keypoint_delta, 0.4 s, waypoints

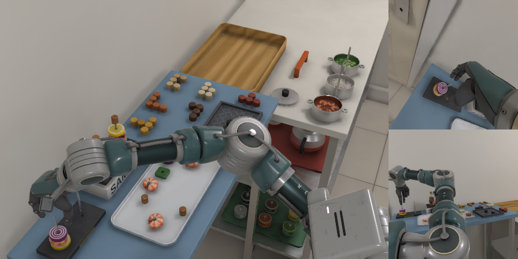R -294 851 712, -1 100 1, -89 -1 46, 46, tips 15 16 124, 24 77 125, 6 77 126, -10 41 59, -22 40 53. Base. Camera 957, 0 65 76, 100 0 0

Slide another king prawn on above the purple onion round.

R551490515494501481509501518t500499500i500501500m500503500r500500504l500499505 B500500500
